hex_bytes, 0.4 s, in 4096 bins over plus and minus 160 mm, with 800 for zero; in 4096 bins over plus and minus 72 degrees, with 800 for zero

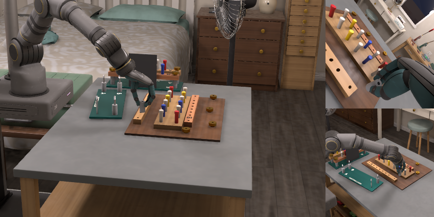R -53 573 1629, 0 100 -1, 100 0 4, 11, tips 13 27 104, 18 51 105, 3 50 105. Base. Camera 662, 1 34 94, 100 -2 0

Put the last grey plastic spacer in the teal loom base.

A4D52475E7FB7FD639FFF800800800800800800800800800800800800
